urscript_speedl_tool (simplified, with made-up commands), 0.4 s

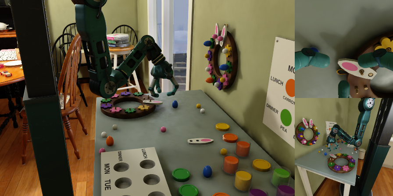R 56 447 1154, -1 100 1, -97 -1 24, 46, tips 0 -31 136, 27 16 136, -27 16 137. Base. Camera 521, -1 37 93, 100 2 0

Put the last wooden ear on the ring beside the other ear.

speedl(in_tool([0.143, -0.192, -0.003, 0.00, -0.01, 0.92]), a=5)
rq_move(176)
set_thumb([0.000, 0.000, 0.000])
set_index([0.000, 0.000, 0.000])
set_middle([0.000, 0.000, 0.000])
set_base([0.000, 0.000, 0.000])
